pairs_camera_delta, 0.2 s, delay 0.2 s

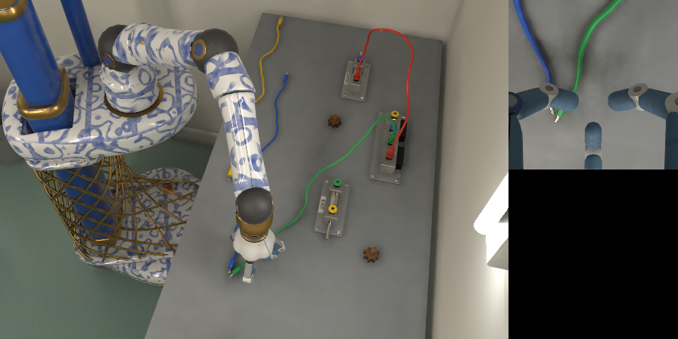R 0 215 1246, 0 58 82, 72 57 -40, 33, tips 0 -25 132, 21 12 133, -21 12 132. Base. Camera 1174, 0 -58 -82

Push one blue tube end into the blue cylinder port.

position x=-9 y=+1 z=-3 rotation rx=+0.0 ry=+1.4 rz=+2.0 grip=+1 thumb thumb_x=+0 thumb_y=+0 thumb_z=+0 index index_x=-1 index_y=+0 index_z=+1 middle middle_x=+0 middle_y=+0 middle_z=+0 | base forward=+0 left=+0 turn_left=+0.0
